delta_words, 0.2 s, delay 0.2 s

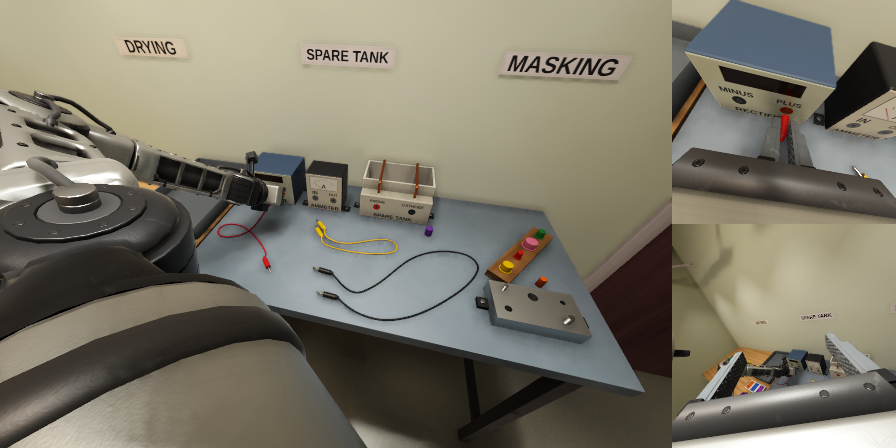R 128 -80 155, -41 7 91, 91 14 40, 110. L -175 445 615, 18 64 75, 97 0 -24, 11. Base. Head 50 42. Camera 498, 0 67 74, 100 0 0

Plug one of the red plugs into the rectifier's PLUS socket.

R right 0 L right 3 up 1 away 13 tipaway 0 close 11 E500500
